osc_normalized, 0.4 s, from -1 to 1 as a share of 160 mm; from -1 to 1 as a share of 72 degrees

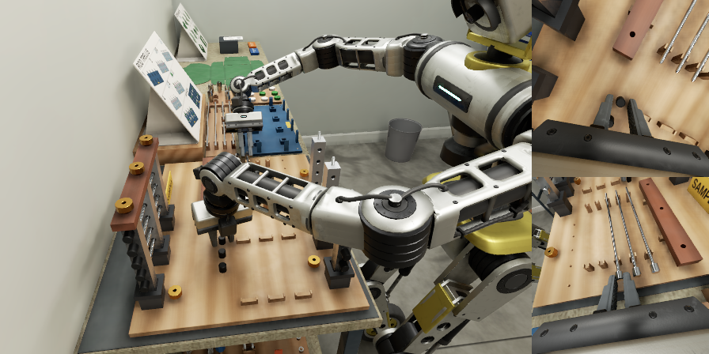R 489 -304 891, 0 71 -70, 100 0 0, 12. L 569 38 885, 7 -25 -97, -97 -26 -1, 26. Base. Camera 538 584 1419, -10 -82 -57, -99 12 -1

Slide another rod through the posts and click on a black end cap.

[-0.006, 0.002, 0.051, 0.000, 0.000, 0.000, 1.00, -0.006, 0.001, 0.062, -0.007, 0.000, 0.000, 1.00, 0.000, 0.000, 0.000]
